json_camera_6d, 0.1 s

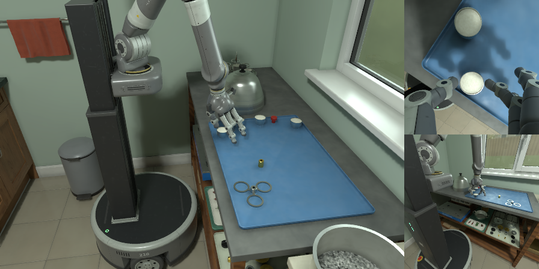R 89 -31 1306, 15 77 62, 67 39 -63, 55, tips 0 -40 176, 30 95 176, 0 38 178, -30 96 176. Base. Camera 1508, -2 -84 -54
{"arm": {"position": [0.089, -0.031, 1.306], "rotation": [0.731, -0.509, 0.455, 0.667, 0.391, -0.635], "gripper": 0.055, "thumb": [0.000, -0.040, 0.176], "index": [0.030, 0.095, 0.176], "middle": [0.000, 0.038, 0.178], "ring": [-0.030, 0.096, 0.176]}, "base": [0.000, 0.000, 0.000]}

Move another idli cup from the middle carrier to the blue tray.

{"arm": {"position": [0.094, -0.058, 1.301], "rotation": [0.731, -0.509, 0.455, 0.667, 0.390, -0.635], "gripper": 0.074, "thumb": [0.000, -0.050, 0.176], "index": [0.030, 0.113, 0.166], "middle": [0.000, 0.047, 0.178], "ring": [-0.030, 0.116, 0.164]}, "base": [0.000, 0.000, 0.000]}
